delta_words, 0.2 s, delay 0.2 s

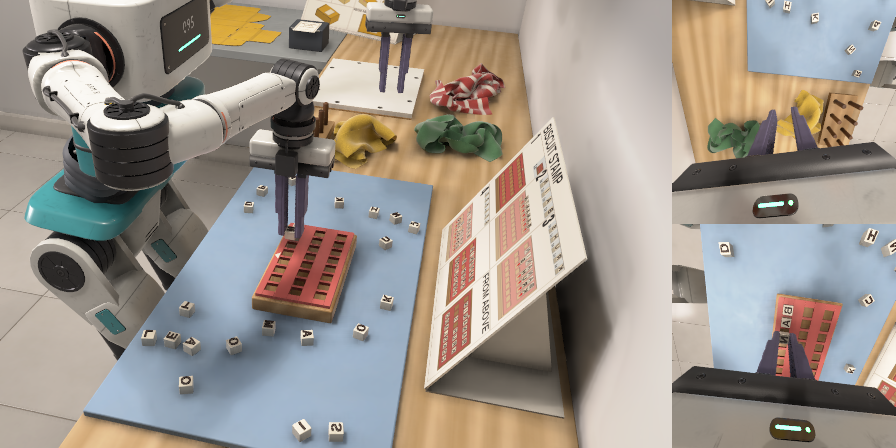R -46 584 874, 0 100 -1, 98 0 -21, 17. L 144 463 1256, 0 100 0, -100 0 -4, 27. Base. Camera 664, 3 55 84, 100 -5 0

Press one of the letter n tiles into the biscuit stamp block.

R right 1 down 5 tipaway 0 close 17 L right 0 B500500500
